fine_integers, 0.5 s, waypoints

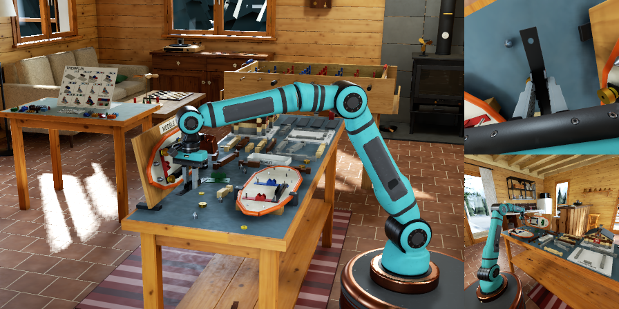R 892 81 89, 0 0 -100, 85 -52 0, 21. Base. Camera 965 1904 735, -11 -95 -28, -99 12 0
89187,8050,8937,-27403,-15301,-18,2127,0,0,0

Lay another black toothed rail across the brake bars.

70094,4180,9789,-26459,-17006,14,2,-1,-11,-1
